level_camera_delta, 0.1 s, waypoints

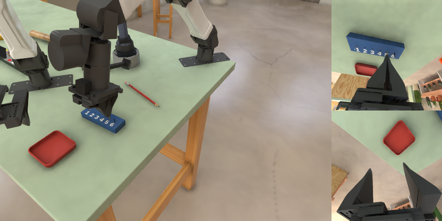R -314 323 317, 4 100 -6, 94 -1 33, 75. L -149 409 447, -14 96 -24, 86 0 -51, 0. Camera 451, 1 67 75, 100 -1 0

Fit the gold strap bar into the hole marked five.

R500500500 L500504500500500500499
